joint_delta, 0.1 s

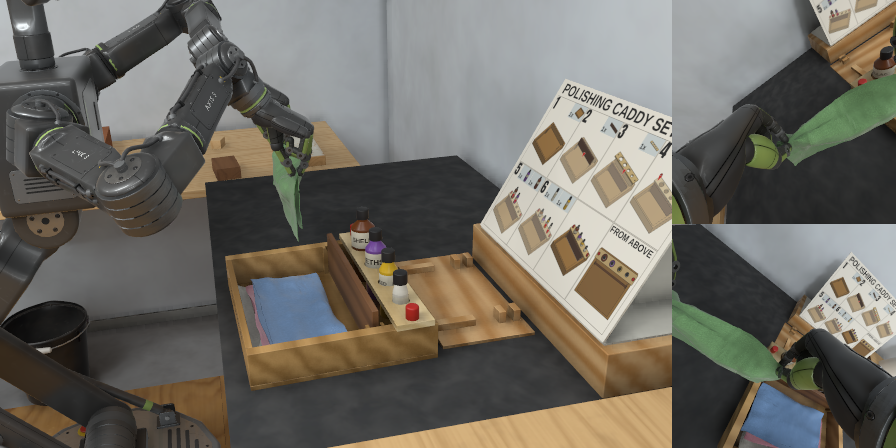R joints 77 62 -54 125 69 -91 57, 448 -234 208, 0 6 -100, 100 1 0, 0, tips 16 47 123, 16 61 125, 6 45 63, -10 43 56, -22 42 51. L joints 117 15 -100 110 -104 80 -80, 445 -30 207, 1 -6 -100, -100 -3 -1, 0, tips 16 -46 121, 16 -62 123, 7 -45 63, -10 -43 56, -22 -42 51. Torso joints 370. Base. Camera 279 -1397 591, 19 90 -39, 97 -22 -5

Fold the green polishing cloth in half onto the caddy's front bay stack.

Rt502516493i503480492m500500500r500500500l500500501 Lt500498499i500503499m500500500r500500500l500500500 B483446500
